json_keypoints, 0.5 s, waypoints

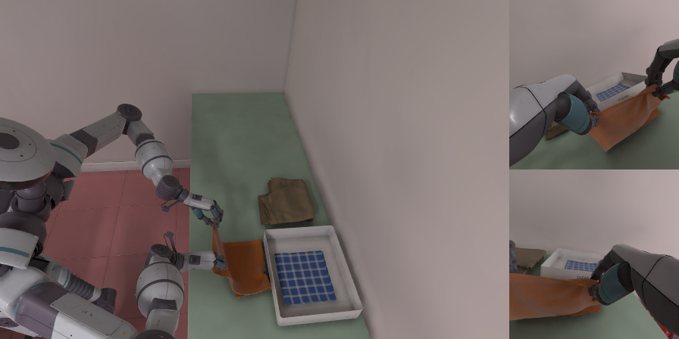R 634 -23 170, 49 26 -83, 86 -31 40, 0, tips 23 52 151, 29 72 154, 6 69 153. L 626 163 188, 37 -27 -89, -91 9 -41, 0, tips 21 -53 151, 30 -72 155, 6 -69 154. Base. Camera 615 -738 1371, 14 71 -69, 99 -13 6
{"right": {"points": [575.3, -54.2, 270.3, 625.2, -19.8, 166.3, 642.4, -26.1, 174.3], "thumb": [23.0, 52.0, 150.9], "index": [29.3, 72.3, 154.3], "middle": [5.7, 69.1, 153.0]}, "left": {"points": [581.2, 195.3, 295.1, 616.9, 164.2, 184.4, 635.0, 162.3, 192.6], "thumb": [21.3, -52.8, 151.1], "index": [30.4, -72.0, 154.9], "middle": [5.9, -69.1, 153.6]}, "base": [0.0, 0.0, 0.000]}

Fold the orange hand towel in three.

{"right": {"points": [532.1, -55.7, 230.6, 589.3, -21.0, 130.5, 606.4, -26.1, 140.7], "thumb": [23.7, 69.2, 143.9], "index": [29.0, 57.3, 148.7], "middle": [6.1, 64.1, 150.7]}, "left": {"points": [531.8, 196.1, 251.6, 578.8, 164.6, 145.3, 596.1, 163.3, 155.2], "thumb": [24.4, -69.9, 144.0], "index": [29.3, -55.4, 148.1], "middle": [6.3, -62.2, 150.4]}, "base": [-0.1, 0.0, 0.000]}
